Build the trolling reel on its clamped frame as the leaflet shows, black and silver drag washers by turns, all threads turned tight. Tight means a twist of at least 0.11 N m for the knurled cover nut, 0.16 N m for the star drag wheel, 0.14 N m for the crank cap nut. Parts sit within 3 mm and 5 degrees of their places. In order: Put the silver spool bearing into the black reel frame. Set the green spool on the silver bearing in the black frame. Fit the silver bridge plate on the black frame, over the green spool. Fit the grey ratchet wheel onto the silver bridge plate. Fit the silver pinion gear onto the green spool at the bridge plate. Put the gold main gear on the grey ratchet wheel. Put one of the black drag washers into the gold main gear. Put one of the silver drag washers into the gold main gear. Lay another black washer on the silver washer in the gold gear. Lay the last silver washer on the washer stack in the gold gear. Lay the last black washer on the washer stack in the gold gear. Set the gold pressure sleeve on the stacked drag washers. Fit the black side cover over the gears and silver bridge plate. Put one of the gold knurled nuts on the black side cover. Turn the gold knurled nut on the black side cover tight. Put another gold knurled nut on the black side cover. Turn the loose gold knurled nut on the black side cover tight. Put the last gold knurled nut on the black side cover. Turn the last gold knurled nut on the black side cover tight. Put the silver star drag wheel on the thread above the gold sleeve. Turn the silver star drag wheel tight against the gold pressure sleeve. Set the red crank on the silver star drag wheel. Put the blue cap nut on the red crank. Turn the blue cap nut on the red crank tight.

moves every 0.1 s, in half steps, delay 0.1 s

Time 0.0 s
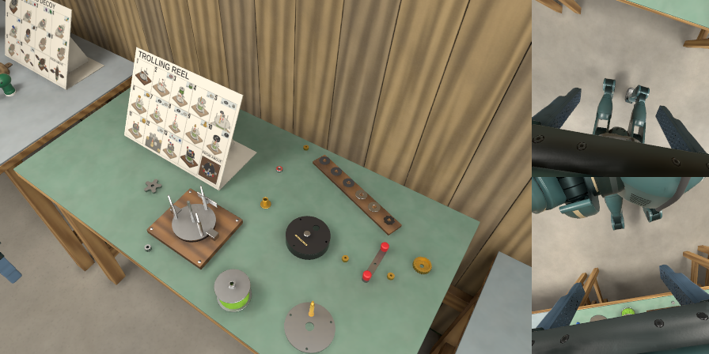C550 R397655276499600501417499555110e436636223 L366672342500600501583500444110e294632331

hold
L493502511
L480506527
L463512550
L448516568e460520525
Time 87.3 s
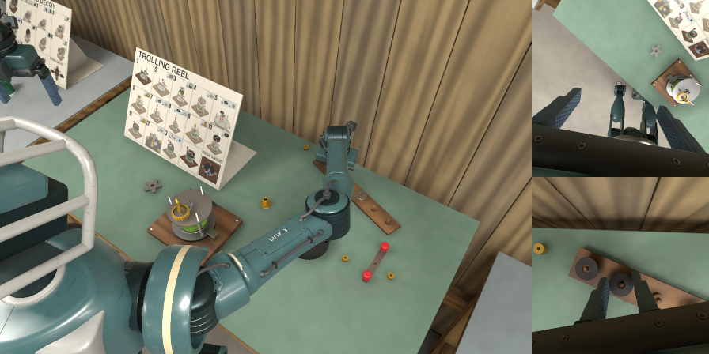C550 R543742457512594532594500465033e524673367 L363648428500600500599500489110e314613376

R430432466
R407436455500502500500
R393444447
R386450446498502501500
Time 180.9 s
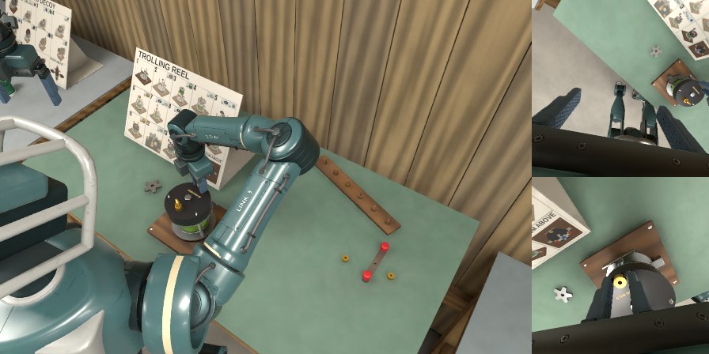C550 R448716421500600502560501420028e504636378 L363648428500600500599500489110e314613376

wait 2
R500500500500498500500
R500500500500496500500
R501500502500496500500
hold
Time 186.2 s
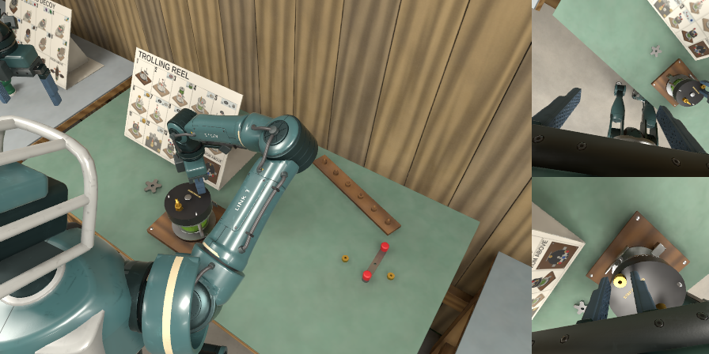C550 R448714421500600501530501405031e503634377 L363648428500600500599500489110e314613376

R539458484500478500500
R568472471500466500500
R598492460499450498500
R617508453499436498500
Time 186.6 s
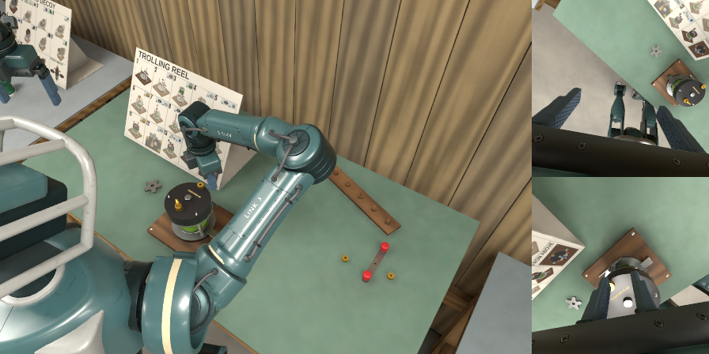C550 R461708416500600502552502414031e515635367 L363648428500600500599500489110e314613376

R623520451497424499500
R623526451497416499500e580572405
R621532452497410499500
R620534450499408498500
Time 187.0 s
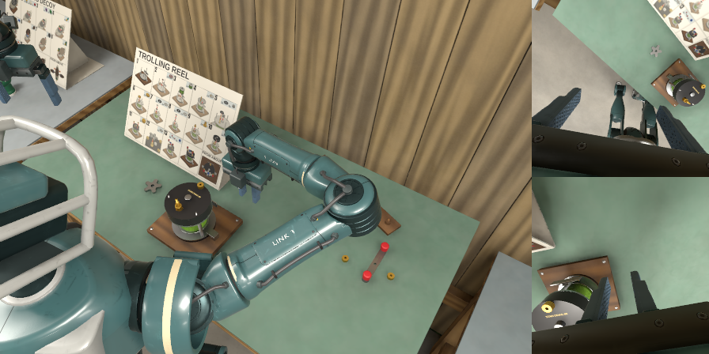C550 R487713406499600501591501458031e533649346 L363648428500600500599500489110e314613376

R622536449499406498500
R621536452499406496500
R619540452497408497500
R621544452497410499500
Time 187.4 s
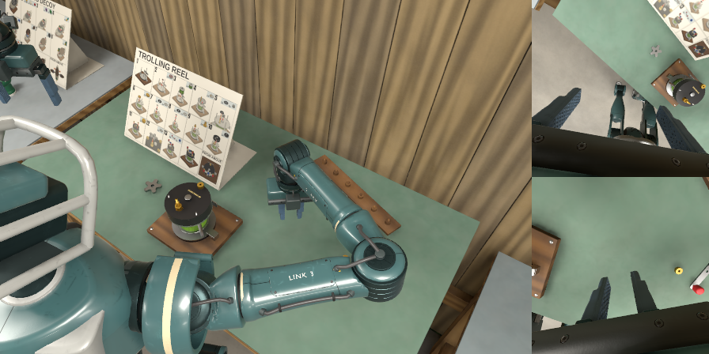C550 R512721395500600501597500525031e539663325 L363648428500600500599500489110e314613376

R619548452497418499500
R611554455499426498500
R597560462499438498500
R578562469499452498500
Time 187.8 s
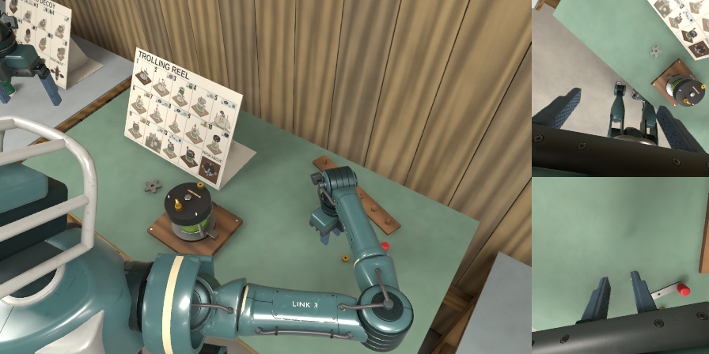C550 R535733386500600500571500571031e539672312 L363648428500600500599500489110e314613376

R546552481499468498500
R523540492500480500500
R506520500
hold
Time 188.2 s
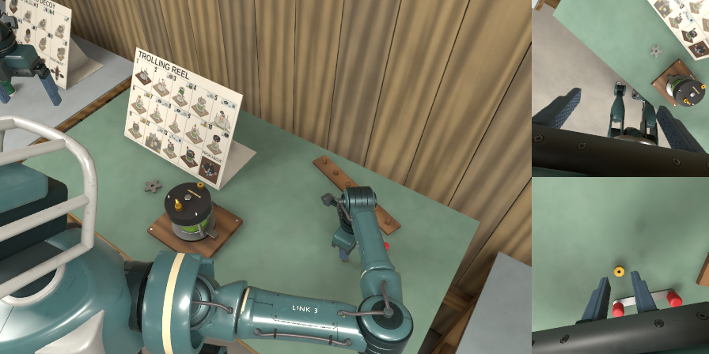C550 R542741384500600500558500581031e538672310 L363648428500600500599500489110e314613376

R500500500
hold
R500504500
R496520499
R496534499
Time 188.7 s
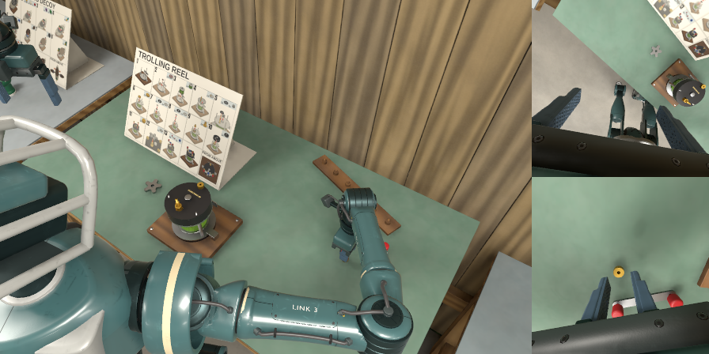C550 R542743384500600500558500581031e539672311 L363648428500600500599500489110e314613376

R497536499
R500530500
R497516499
hold
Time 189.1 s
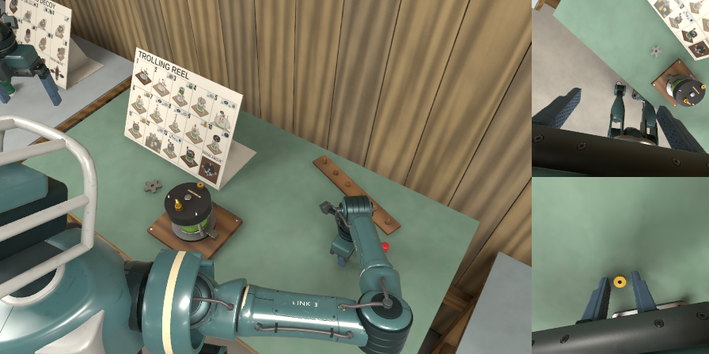C550 R541749383500600500559500581031e539671312 L363648428500600500599500489110e314613376

R500500500
hold
R500500500500500500480
R500498500
hold
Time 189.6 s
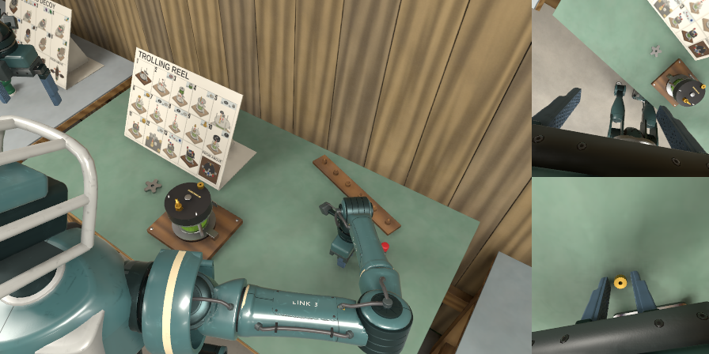C550 R541749383500600500558500581026e539671312 L363648428500600500599500489110e314613376

hold
R498494501500498500500
R494472502500492500500
R481450507500482500500
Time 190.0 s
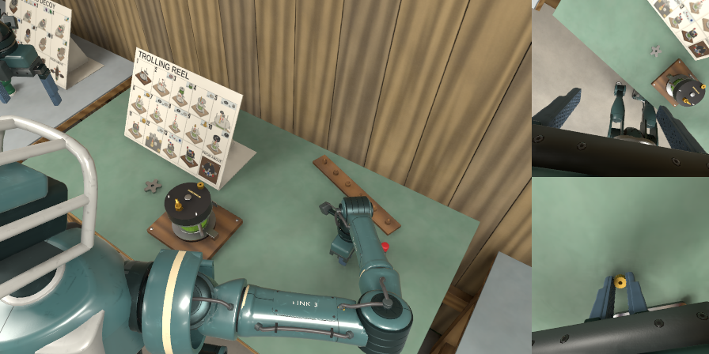C550 R541748383500600500557500582017e539672311 L363648428500600500599500489110e314613376

R452434513500464500490
R420428521498446501500
R401430527497432499500
R390438532498422501500
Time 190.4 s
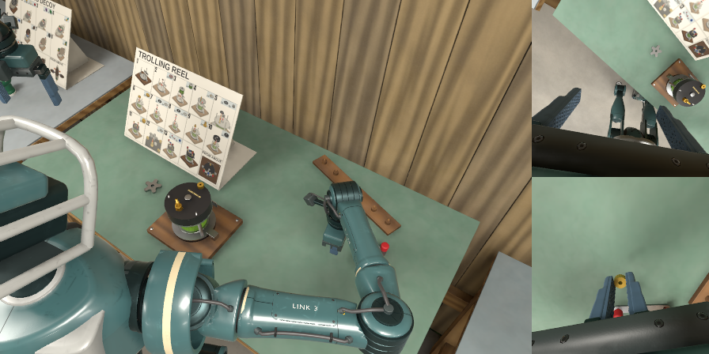C550 R529734387500600500530500595017e539670314 L363648428500600500599500489110e314613376

R388446530498414501500
R388450530498408501500
R389454530499406503500
R391456529499406503500
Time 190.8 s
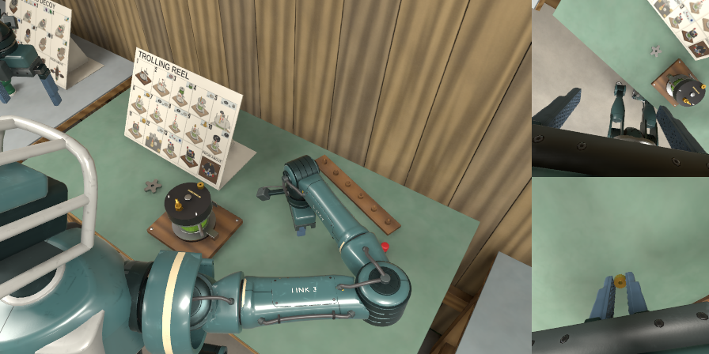C550 R505722393501600500467500594017e539663329 L363648428500600500599500489110e314613376

R395460528499406503500
R396460530501406502500e473452589
R396462530501406502500
R394462530500406500500
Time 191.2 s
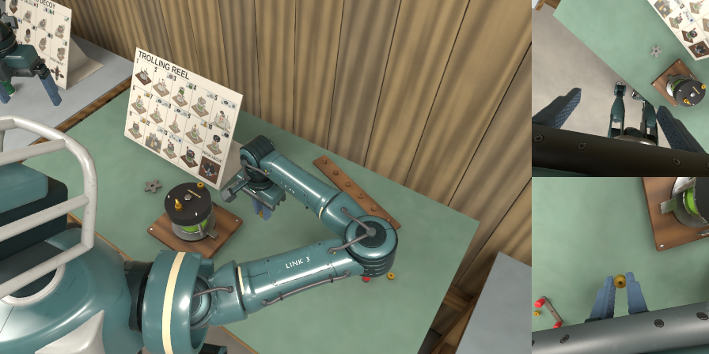C550 R483713399500600500414500552017e533654347 L364648428500600500599500489110e314613376

R391464529498406501500
R389464530498406501500
R382462532499406503500e427464593
R380466533499412503500e417464588
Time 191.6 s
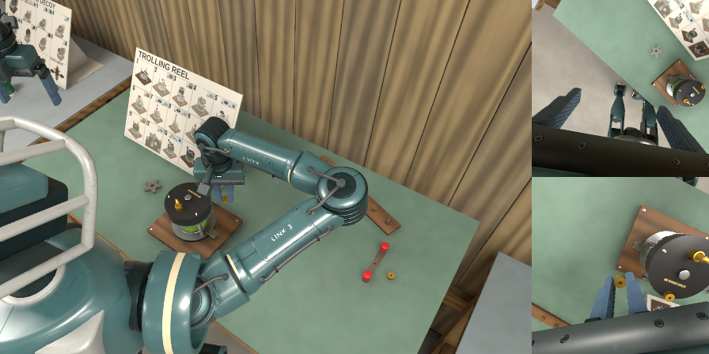C550 R460705405501600500401501485017e520646367 L364648428500600500599500489110e314613376

R380472533501420502500
R384480532501430502500
R403498525501446502500
R428516520500462500500
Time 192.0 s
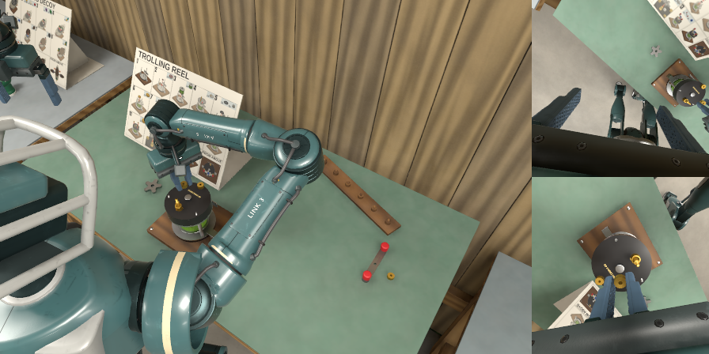C550 R435700411500600499424500435017e502643383 L363648428500600500599500489110e314613376

R460538513500478500500
R483552506501488502500
R498552501e500518506
R502540499
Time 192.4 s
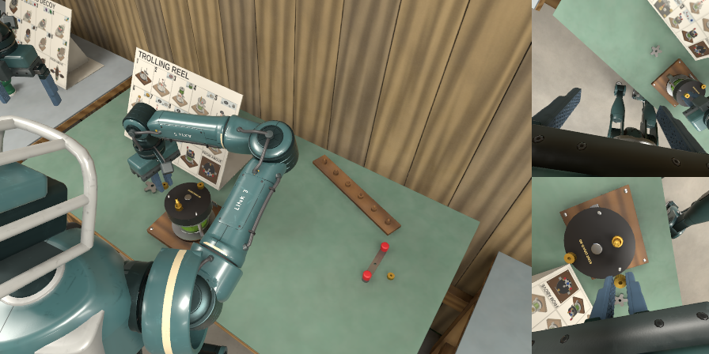C550 R427709413500600499435500424017e497647387 L363648428500600500599500489110e314613376

R500520500
R500508500
hold
R502500499
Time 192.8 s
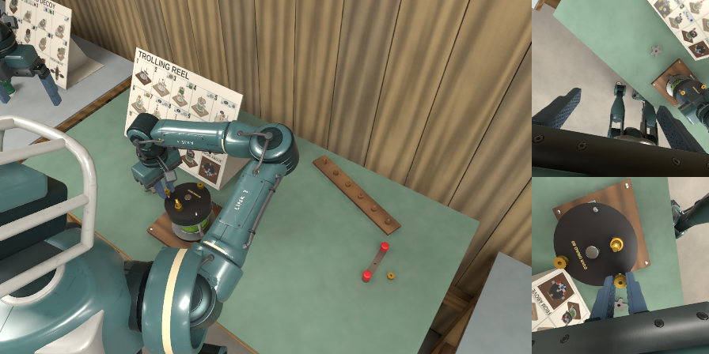C550 R428713413500600500435500424017e497648387 L363648428500600500599500489110e314613376

hold
hold
R500504500
R501510502
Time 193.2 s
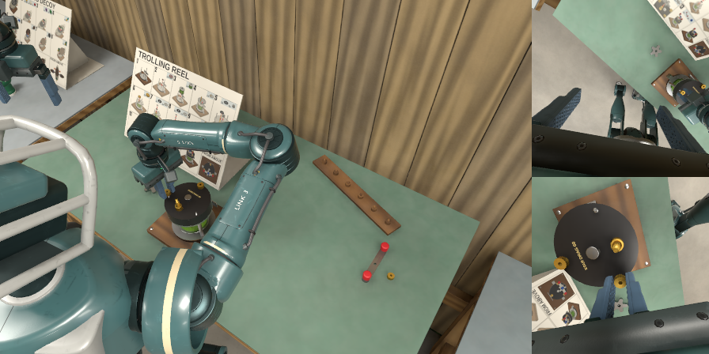C550 R428713413500600500435500424017e497648387 L363648428500600500599500489110e314613376

R501514502
R501514502
R500508500
hold
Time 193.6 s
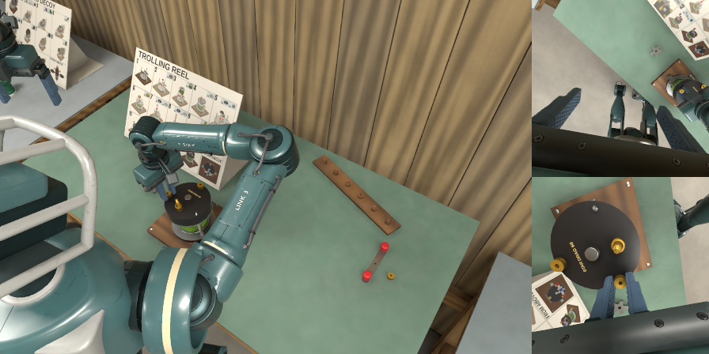C550 R428715414500600500435500424017e497650388 L363648428500600500599500489110e314613376

hold
R500504500500548500500
R500504500500598500500
R500504500500620500500e495484498
R500504500500622500500
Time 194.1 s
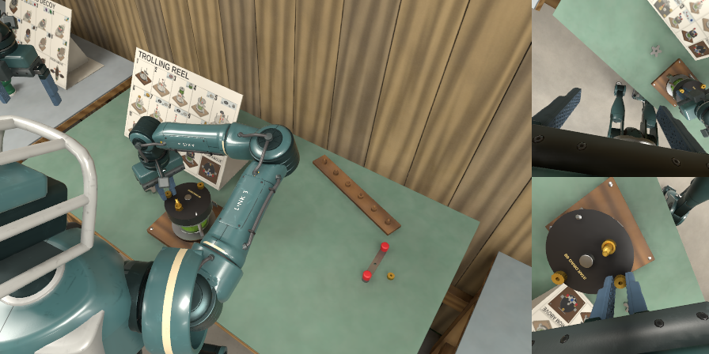C550 R428715413500600500408500460017e497648387 L363648428500600500599500489110e314613376

R500504500500622500500
R500504500500624500500e494480496
R502504499500624500500
R502504499502624499500
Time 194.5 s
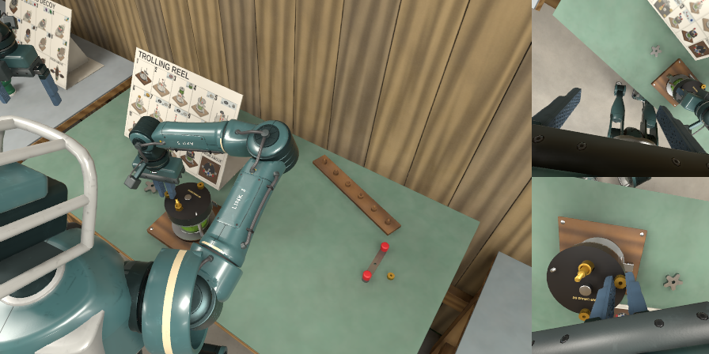C550 R428715413499600500411499546017e496644386 L363648428500600500599500489110e314613376

R502504499502622499500
R502504499500622500500e492478496
R502504499500624500500
R502504499500626500500
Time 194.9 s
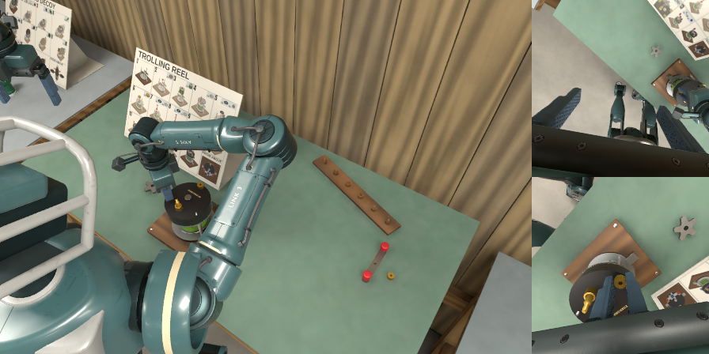C550 R427715414499600501479499598017e494640386 L363648428500600500599500489110e314613376

R504506499500622500500e489476493
R504506499500622500500
R504506499500624500500
R504506499499624498500e481472494
